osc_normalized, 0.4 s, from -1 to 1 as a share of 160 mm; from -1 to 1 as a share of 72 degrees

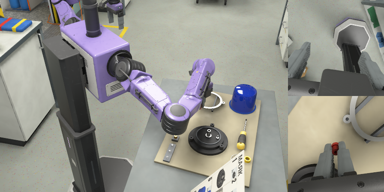R 362 -369 926, 1 1 -100, 100 -3 1, 13. L 323 274 1115, 0 0 -100, 0 -100 0, 94. Base. Camera -491 -1148 1864, 45 65 -61, 81 -59 -3

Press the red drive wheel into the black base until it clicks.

[-0.203, -0.564, 0.087, -0.003, 0.007, -0.189, 1.00, 0.000, 0.000, 0.000, 0.000, 0.000, 0.000, -1.00, -0.001, 0.000, 0.001]
